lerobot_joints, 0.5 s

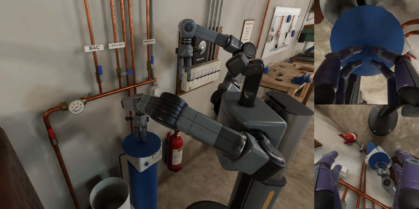R joints 41 141 -7 114 -36 108 100, 296 -343 1399, 0 0 -100, 0 100 0, 151, tips 22 -87 176, 22 87 176, -22 87 176, -22 -87 176. L joints 118 -7 -127 71 -47 67 -31, 552 -196 1016, 0 0 -100, 0 -100 0, 25, tips 22 23 175, 22 -22 175, -22 -21 175, -22 21 175. Torso joints 674. Camera 394 678 1722, 6 -88 -47, -100 -6 0
{"right_j1.pos": 41.4, "right_j2.pos": 141.0, "right_j3.pos": -7.4, "right_j4.pos": 113.9, "right_j5.pos": -35.5, "right_j6.pos": 107.9, "right_j7.pos": 99.8, "right_grip.pos": 100, "right_thumb_x.pos": 22.1, "right_thumb_y.pos": -87.4, "right_thumb_z.pos": 176.0, "right_index_x.pos": 22.1, "right_index_y.pos": 87.2, "right_index_z.pos": 176.1, "right_middle_x.pos": -22.1, "right_middle_y.pos": 87.2, "right_middle_z.pos": 176.1, "right_ring_x.pos": -22.1, "right_ring_y.pos": -87.2, "right_ring_z.pos": 176.1, "left_j1.pos": 117.7, "left_j2.pos": -6.7, "left_j3.pos": -127.0, "left_j4.pos": 71.0, "left_j5.pos": -47.1, "left_j6.pos": 67.0, "left_j7.pos": -31.0, "left_grip.pos": 17, "left_thumb_x.pos": 22.1, "left_thumb_y.pos": 22.7, "left_thumb_z.pos": 175.2, "left_index_x.pos": 22.1, "left_index_y.pos": -21.6, "left_index_z.pos": 174.7, "left_middle_x.pos": -22.1, "left_middle_y.pos": -21.3, "left_middle_z.pos": 174.7, "left_ring_x.pos": -22.1, "left_ring_y.pos": 21.2, "left_ring_z.pos": 174.7, "t1.pos": 674.1}

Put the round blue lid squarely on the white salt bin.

{"right_j1.pos": 41.4, "right_j2.pos": 141.0, "right_j3.pos": -7.4, "right_j4.pos": 113.9, "right_j5.pos": -35.5, "right_j6.pos": 107.8, "right_j7.pos": 99.9, "right_grip.pos": 100, "right_thumb_x.pos": 22.1, "right_thumb_y.pos": -87.4, "right_thumb_z.pos": 176.0, "right_index_x.pos": 22.1, "right_index_y.pos": 87.2, "right_index_z.pos": 176.1, "right_middle_x.pos": -22.1, "right_middle_y.pos": 87.2, "right_middle_z.pos": 176.1, "right_ring_x.pos": -22.1, "right_ring_y.pos": -87.2, "right_ring_z.pos": 176.1, "left_j1.pos": 116.1, "left_j2.pos": -7.2, "left_j3.pos": -127.8, "left_j4.pos": 71.0, "left_j5.pos": -48.1, "left_j6.pos": 65.2, "left_j7.pos": -30.5, "left_grip.pos": 9, "left_thumb_x.pos": 22.1, "left_thumb_y.pos": 23.0, "left_thumb_z.pos": 176.5, "left_index_x.pos": 22.1, "left_index_y.pos": -22.2, "left_index_z.pos": 176.3, "left_middle_x.pos": -22.1, "left_middle_y.pos": -22.4, "left_middle_z.pos": 176.1, "left_ring_x.pos": -22.1, "left_ring_y.pos": 22.3, "left_ring_z.pos": 176.2, "t1.pos": 674.2}
